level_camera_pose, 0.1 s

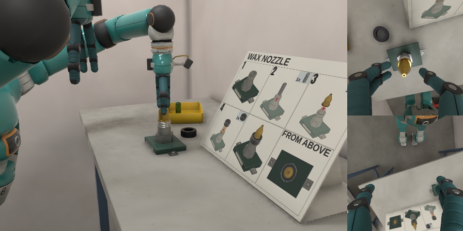R -180 83 649, 0 100 0, -8 0 100, 126, tips 0 -75 146, 12 74 147, -12 74 147. L -32 220 904, 0 100 1, 4 1 -100, 58, tips 0 38 145, 12 -37 146, -12 -37 146. Base. Camera 342, -1 27 96, 100 2 0
R455521412500600500492500600126t500500500i500500500m500500500 L492555476500600501504501400058t500500500i500500500m500500500 B500500500

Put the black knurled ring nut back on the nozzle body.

L493550477500600501504501400067t500504500i500495500m500496500
